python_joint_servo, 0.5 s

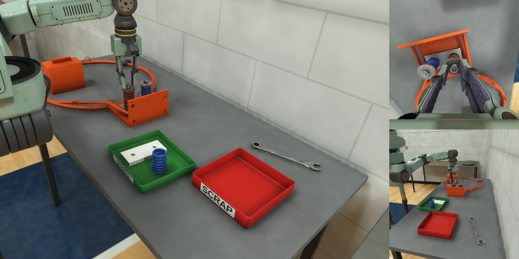R joints -88 103 76 108 73 98 80, 612 242 133, 0 0 -100, -98 22 0, 25. Torso joints 608. Base. Camera 150 -565 536, 59 60 -54, 74 -67 7
arm.servo_j([-1.537, 1.801, 1.335, 1.887, 1.280, 1.719, 1.395])
arm.gripper.move(0.025)
torso.move(0.608)
base.move(0.000, 0.000, 0.000)

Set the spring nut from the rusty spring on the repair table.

arm.servo_j([-1.529, 1.762, 1.304, 1.889, 1.304, 1.758, 2.408])
arm.gripper.move(0.012)
torso.move(0.607)
